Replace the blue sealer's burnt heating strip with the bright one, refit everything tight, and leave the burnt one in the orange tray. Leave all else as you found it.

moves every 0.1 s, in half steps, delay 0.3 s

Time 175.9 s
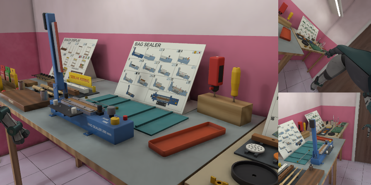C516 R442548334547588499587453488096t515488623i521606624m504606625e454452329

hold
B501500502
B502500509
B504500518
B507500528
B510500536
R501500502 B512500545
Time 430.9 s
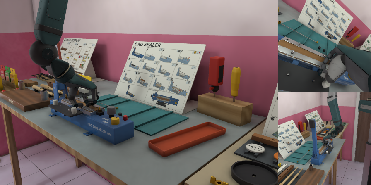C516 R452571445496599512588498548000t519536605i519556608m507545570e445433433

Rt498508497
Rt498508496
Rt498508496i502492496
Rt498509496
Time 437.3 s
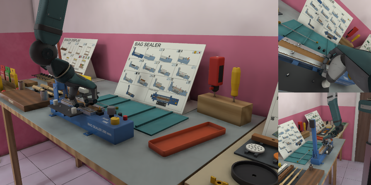C516 R452570445496599512588498548000t517537606i520555608m507545570e445433433

hold
Rt496501500i501500500
Rt495498500i503502500
Ri502503500
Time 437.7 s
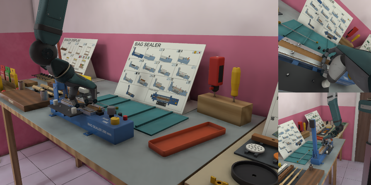C516 R452570445496599512588498548000t513538606i525553609m507545570e445433433

Rt500497500i499505500
Rt506497499i494505499
Rt510497500i491504500
Rt509498500i494501500
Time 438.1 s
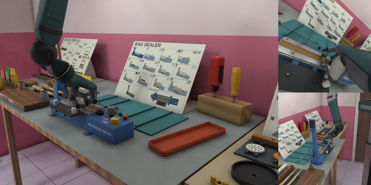C516 R452571445496599512588498548000t509536606i527556608m507545570e445433433

Rt505501500i497497500
Rt502506498i500492498
Rt500509497i501490497
Rt498508498i501492497
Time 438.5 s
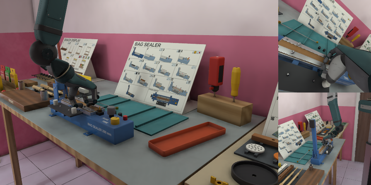C516 R452571445496599512588498548003t519534606i519559608m507545570e445433433

hold
Rt498507497
Rt498508496i502492496
hold
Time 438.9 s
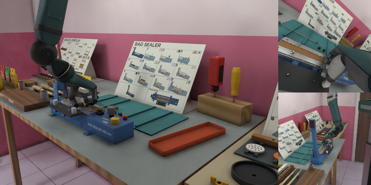C516 R452570445496599512588498548000t519536606i519555608m507545570e445433433

Rt498508496i503492496
Rt498509496
Ri501491496
Rt499509497
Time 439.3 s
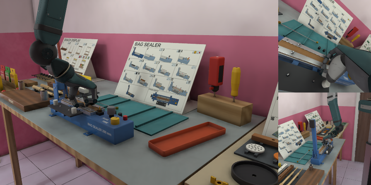C516 R452570445496599512588498548000t517537606i521555609m507545570e445433433

Rt497501500i501498500
Rt495499500i502501500
Rt495498499i503502499
Rt499497499i501504499
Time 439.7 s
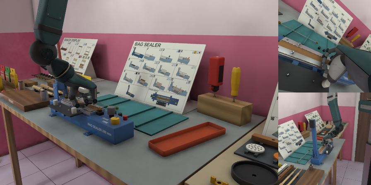C516 R452570445496599512588498548000t513538606i525554609m507545570e445433433

Rt505497500i497505500
Rt509497500i492504500
Rt509498500i492503500
Rt506500500i495499500
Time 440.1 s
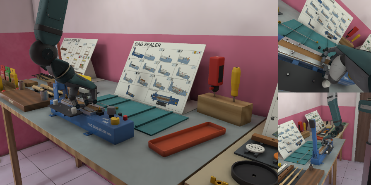C516 R452571445496599512588498548000t509536605i527556608m507545570e445433433

Rt503504499i499495499
Rt501508498i501491498
Rt499508497i502490497
hold
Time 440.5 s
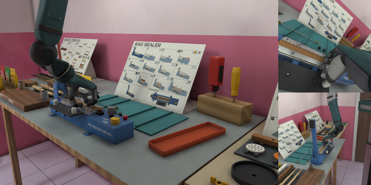C516 R452571445496599512588498548003t519534605i518559608m507545570e445433433

Rt498507497
hold
Rt497508496
Ri501492496
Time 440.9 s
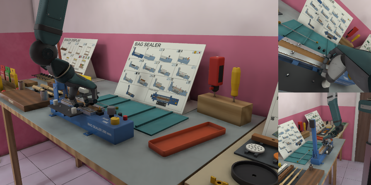C516 R452570445496599512588498548000t519536606i520555608m507545570e445433433

Rt498509496i502492496
hold
Rt499509497i501491496
Rt497502500i502498500
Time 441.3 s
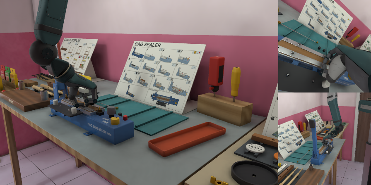C516 R452570445496599512588498548000t516537606i520555609m507545570e445433433

Rt495500500i502500500
Rt494498499i502503499
Rt497498499
Rt502497500i498505500
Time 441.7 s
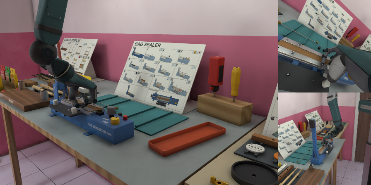C516 R452570445496599512588498548000t513538606i525553608m507545570e445433433

Rt508497500i494504500
Rt510497500i491503500
Rt508499500i494501500
Rt504502499i497497499
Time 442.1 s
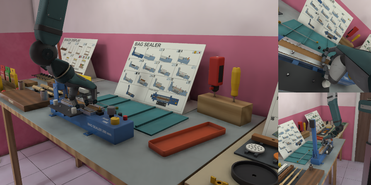C516 R452571445496599512588498548000t510536605i526557608m507545570e445433433

Rt501507498i500492498
Rt500509497i501490497
Rt498507498i501492498
hold
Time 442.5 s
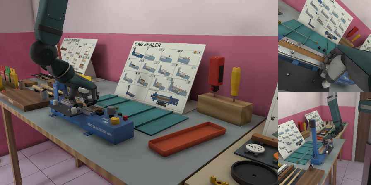C516 R452571445496599512588498548001t519535605i518558607m507545570e445433433

Rt498507497i502492497
Rt498508496
hold
Rt498509496i501492496
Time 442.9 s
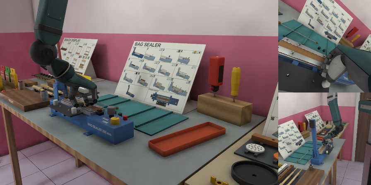C516 R452570446496599512588497548000t518536606i519555608m507545570e445433433

Ri501492496
hold
Rt499509496
Rt496501499i503498499
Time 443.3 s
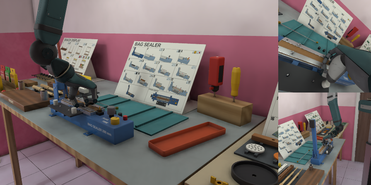C516 R452570445496599512588497548000t516537606i521555609m507545570e445433433

Rt494499500i505501500
hold
Rt500497500i501504500
Rt505497500i495505500
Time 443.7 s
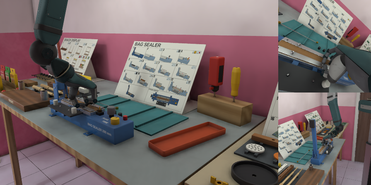C516 R452570445496599512588498548000t512538606i524554608m507545570e445433433

Rt510497500i492504500
Rt509498500i492503500
Rt506501499i496498499
Rt502505498i499493498
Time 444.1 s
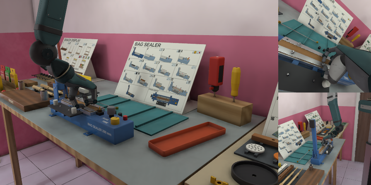C516 R452571445496599512588498548001t512535606i524558608m507545570e445433433

Rt500509497i501490497
Rt498508498i501491497
hold
hold
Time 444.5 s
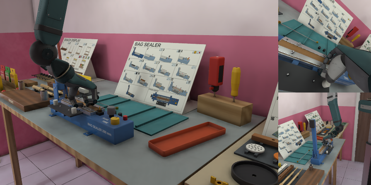C516 R452571445496599512588498548000t520536605i519556607m507545570e445433433

Rt498507497i502492497
Rt498508496i502492496
Ri503492496
Rt498509496
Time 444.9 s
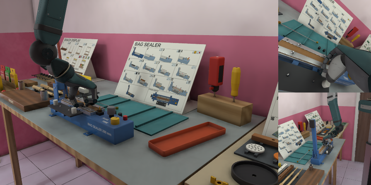C516 R452570445496599512588498548000t518537606i519556608m507545570e445433433

Ri501491496
Rt499509497
Rt496502500i501498500
Rt495500499i503500499
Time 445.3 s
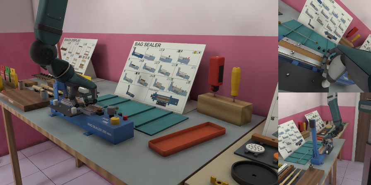C516 R452570445496599512588498548000t515537606i523555609m507545570e445433433

Rt495498499i504502499
Rt498497500i502503500
Rt503497500i497505500
Rt508497500i493504500
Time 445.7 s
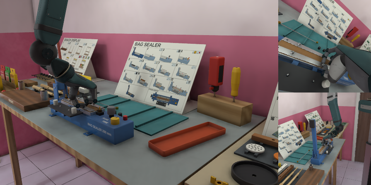C516 R452570445496599512588498548000t511538606i525554608m507545570e445433433

Rt510498500i492503500
Rt507499500i494500500
Rt503503499i498496499
Rt501507498i501491498
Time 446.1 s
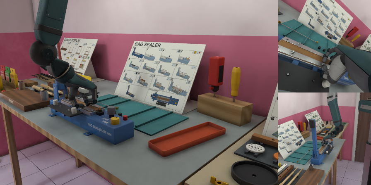C516 R452571445496599512588498548002t514535606i522559608m507545570e445433433

Rt500509497i501490497
Rt499507498
Rt498507497
Ri502492496
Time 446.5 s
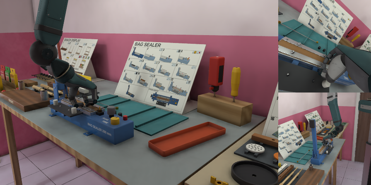C516 R452571445496599512588498548000t519536605i519556608m507545570e445433433

Rt498508497
Rt498508497
Rt498509497i502492496
Ri502491496
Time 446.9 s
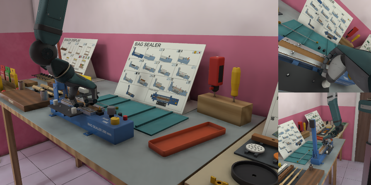C516 R452570446496599512588497548000t518537606i519555609m507545570e445433433

Rt498509497
hold
Rt499505498i498495497
Rt497501498i501499498
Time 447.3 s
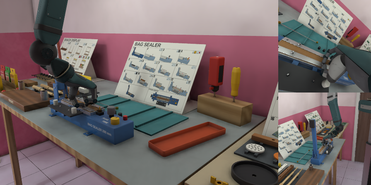C516 R452570445496599512588498548000t515538606i524555609m507545570e445433433

Rt495498499i503502499
Rt496498499i502503499
Rt500497500i499505500
Rt505497500i495504500
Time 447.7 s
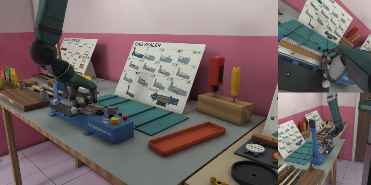C516 R452570445496599512588498548000t512538606i525554608m507545570e445433433

Rt508497500i493503500
Rt499500500i501500500
Rt501499501i499501500m500499502
Rt502498501i497502500m499499504
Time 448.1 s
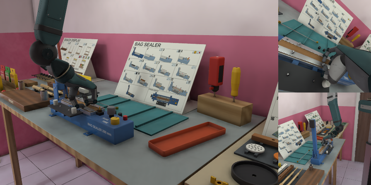C516 R452571445496599512588498548001t513535605i524558608m507545570e445433433

Ri495503500
Rt503501500i496498500
Rt501504500i499495500
hold
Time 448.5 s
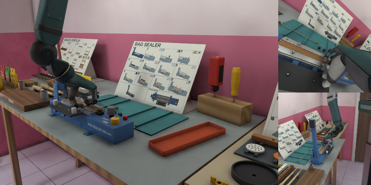C516 R452571445496599512588498548003t515533606i521560608m506544573e445433433

Rt501504500i501495500
Rt500498500i500495500
Rt500499499i500499499
Rt500501498i500497497m500500498
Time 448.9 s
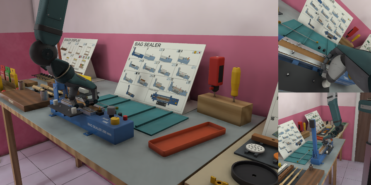C516 R452571445496599512588498548000t517536606i519556608m506544574e445433433

Rm500500497
Rt501503499i501496498
Rm500500497
Rm500500497
Rm500500497
Rm500500497
Rm500500497
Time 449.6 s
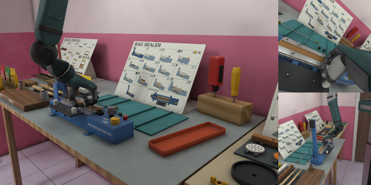C516 R452571445496599512588498548000t517536605i519555607m506544571e445433433

Rt501503499i501495498m500500497
Rt501504499
Ri501494497m500501498
Rt501505498m500501498
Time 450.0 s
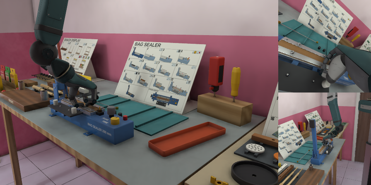C516 R452571445496599512588498548000t518536605i519555607m506544567e445433433

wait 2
Ri501496498m500500501
Rt500499500i500503500m500500502
Rt500497500i500505500m500500503
Rt501497500m500500503
Ri499503500m500500503
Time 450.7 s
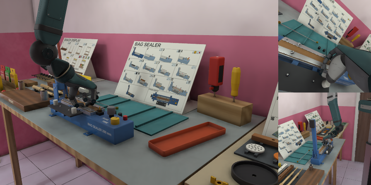C516 R452571445496599512588498548000t518536606i519555608m506545564e445433433

Rt502499500
Rm500500502
Rt501502500i500497500
Rt500505499i501493499m500500502
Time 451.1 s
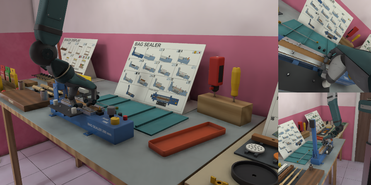C516 R452571445496599512588498548004t518534605i519560608m506545568e445433433

Rt500509497i501489497
Rt498508497i501491497
hold
Ri502492497
Rt498507497i502492496
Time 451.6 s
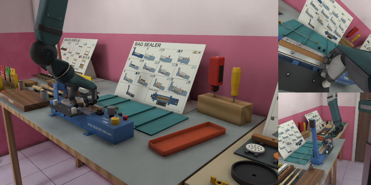C516 R452571445496599512588498548000t519536605i519556607m506545570e445433433

Rt498508497m500500501
Ri502492496
Rt498509497
Ri501491496
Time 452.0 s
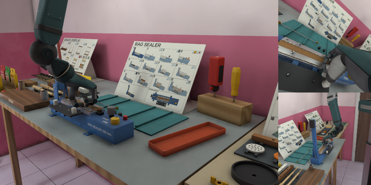C516 R452570445496599512588498548000t518537606i520555608m506545570e445433433

Rt499509497
Rt497502499i501498499
Rt495499499i502501499
Rt495498499i503503499
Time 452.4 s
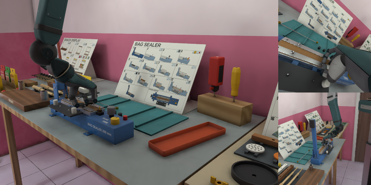C516 R452570445496599512588498548000t515538606i524554608m506545571e445433433

Rt498497500i502504500
Rt504497500i498505500
Rt508497500i493504500
Rt510498500i491503500
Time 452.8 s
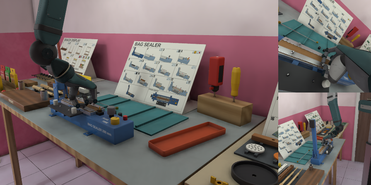C516 R452571445496599512588498548000t510538605i526554607m506545571e445433433

Ri494500500
Rt504503499i498495499
Rt501507498i501491498
Rt500509497i501490497
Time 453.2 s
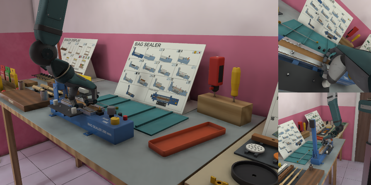C516 R452571445496599512588498548003t516534605i521560607m506545571e445433433

Rt498507498
hold
Rt498507497i502493497
Rt497508496i502492496
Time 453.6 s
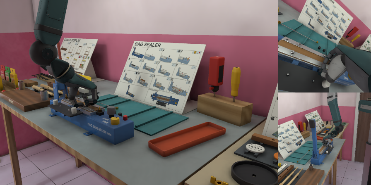C516 R452571445496599512588498548000t520536605i519556607m506545571e445433433

hold
Ri502492496
Rt498509497i502491496
hold
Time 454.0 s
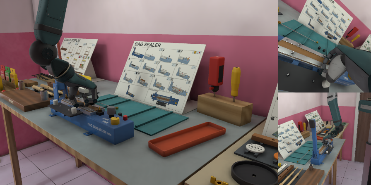C516 R452570445496599512588498548000t518537606i520556608m506545571e445433433

hold
Rt496500500i501500500
Rt495498500i502502500
Ri502503500
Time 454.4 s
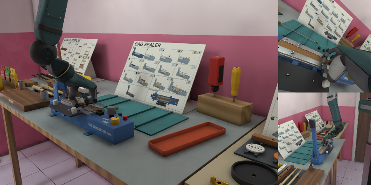C516 R452570445496599512588498548000t513538606i525554608m506545571e445433433

Rt501497500i500505500
Rt506497500i495505500
Rt510497500i492504500
Rt509498500i493501500
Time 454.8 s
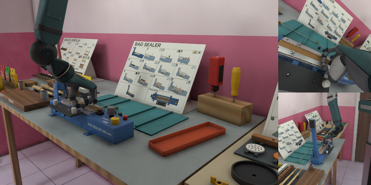C516 R452571445496599512588498548000t509537606i527555608m506545571e445433433

Rt505501499i496497499
Rt502506498i500493498
Rt500509497i501490497
Rt498508498
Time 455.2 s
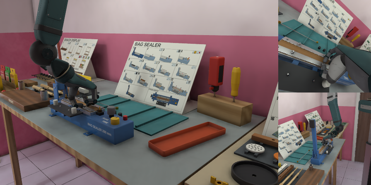C516 R452571445496599512588498548003t518534606i520560608m506545571e445433433

Ri501492497
Rt498507497
Ri502492496
Rt498508496
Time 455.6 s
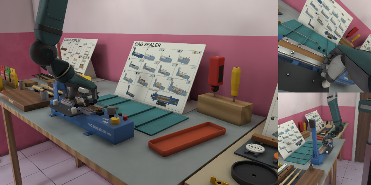C516 R452571445496599512588498548000t519536606i519556608m506545571e445433433

Rt498508496i503492496
Rt498509497
Rt498509497i501491496
hold
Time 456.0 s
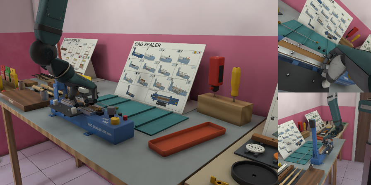C516 R452570445496599512588498548000t518537606i520556608m506545571e445433433

Rt496501500i501498500
Rt495499499i503501499
Rt494498499i503502499
Rt498497500i501504500
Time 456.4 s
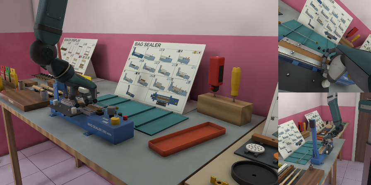C516 R452570445496599512588497548000t514538606i524554609m506545571e445433433

Rt504497500i497504500
Rt509497500i492504500
Rt510498500i492503500
Rt507500500i495500500
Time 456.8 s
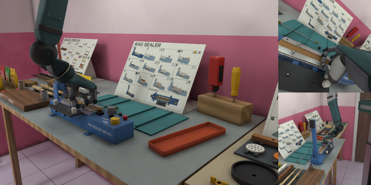C516 R452571445496599512588498548000t509536605i527556608m506545571e445433433

Rt503504499i499494499
Rt501508497i501490497
Rt498508498i501490497
Rt498507498
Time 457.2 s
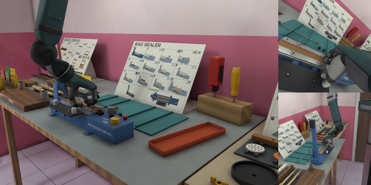C516 R452571445496599512588498548003t519534605i519560608m506545571e445433433

hold
Rt498508497i502492496
hold
Rt498508497i503492496
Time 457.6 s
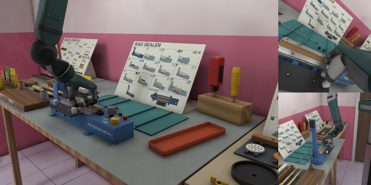C516 R452570446496599512588497548000t519536606i519555608m506545571e445433433

Rt498509497
Rt498509497i501491496
hold
Rt496502500i501497499
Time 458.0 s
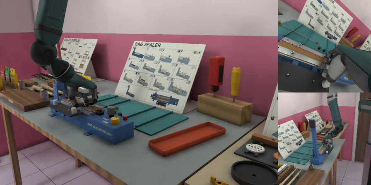C516 R452570445496599512588498548000t517537606i521555609m506545571e445433433

Rt495500500i502500499
Rt494498499i503502499
Rt497497499i502503499
Rt502497500i498504500
